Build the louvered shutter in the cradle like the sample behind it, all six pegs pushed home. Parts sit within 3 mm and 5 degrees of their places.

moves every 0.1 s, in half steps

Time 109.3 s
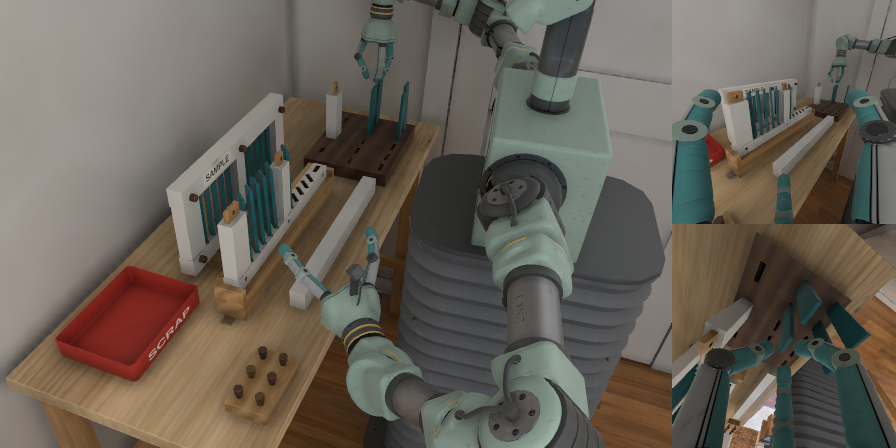C538 R531669630494599486593501464027t500479647i519511646m481511647e599624613 L500662433469494595583450524142t500582647i571459647m429459647e550626328

R507514509
hold
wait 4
R501498496
hold
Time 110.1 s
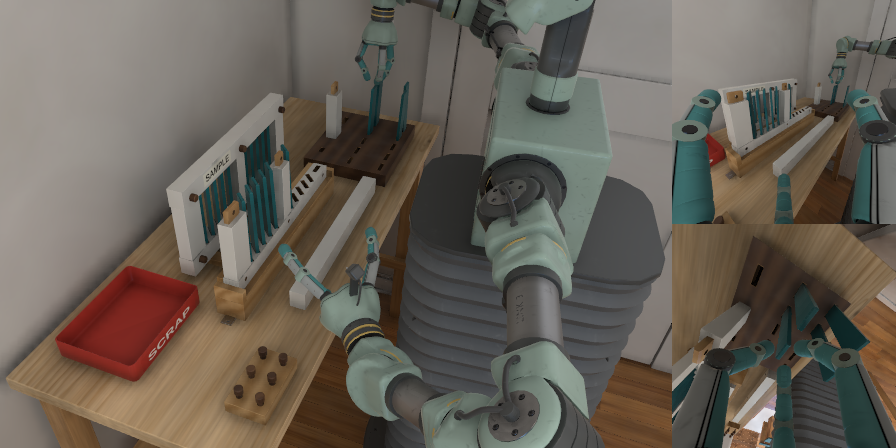C538 R531671631494599486593501463027t500479647i519511646m481511647e599624613 L500662433469494595583450524142t500582647i571459647m429459647e550626328

hold
hold
hold
R505514495
R507532493498500498500
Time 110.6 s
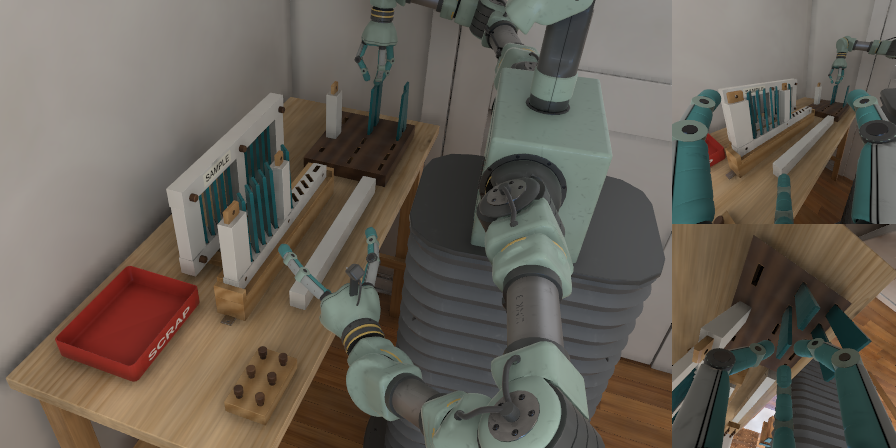C538 R531671631494599486593501463027t500479647i519511646m481511647e599624613 L500662433469494595583450524142t500582647i571459647m429459647e550626328

R509546491
R509550491t500505500i497498500m504498500
R503538496i496498500
R496522499t500505500m504497500
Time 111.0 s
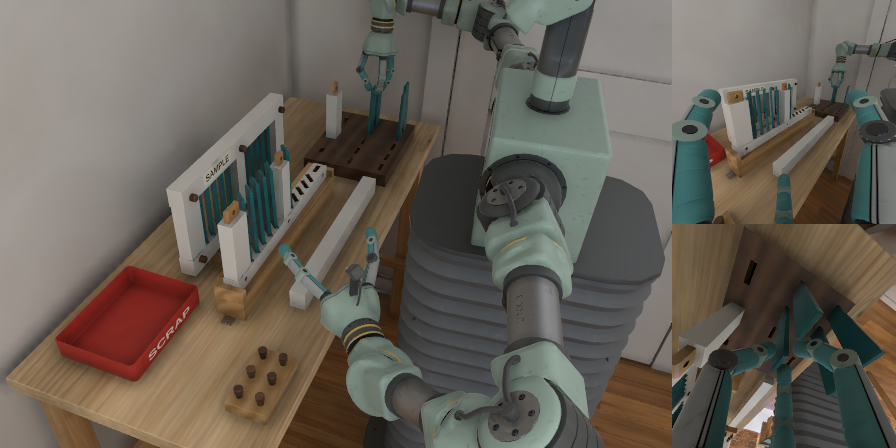C538 R532677630495599486593499463023t500481647i518510646m483510647e601626613 L500662433469494595583450524142t500582647i571459647m429459647e550626328

R494508501i496498500m503498500
Rt500505498i495497498m505497498
Rt500501500i498499500m502499500
Rt500504498i496498498m505497498
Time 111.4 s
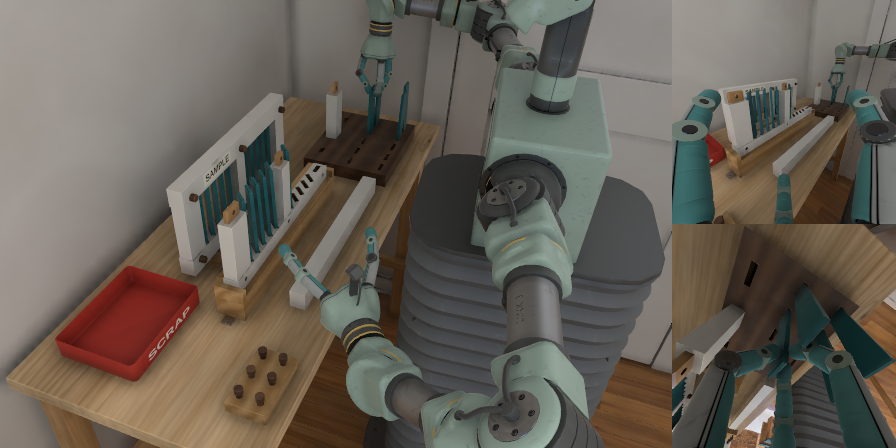C538 R531680630495599486593499463013t500486646i513507646m488507646e600627613 L500662433469494595583450524142t500582647i571459647m429459647e550626328

Rt500509496i490494495m511494494
Rt500511495i488493493m513493493
Rt500510495i490493494m509493494
R502494498t500511495i494493496m505493496
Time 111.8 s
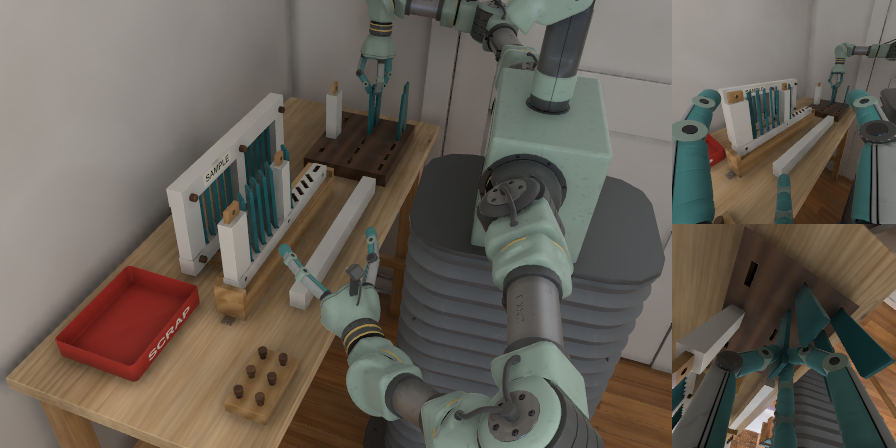C538 R531680630495599486593500463004t500488645i507506644m494506643e600627613 L500662433469494595583450524142t500582647i571459647m429459647e550626328

R502476498
R502454498m504492497
R500426500
R501406496i496492496
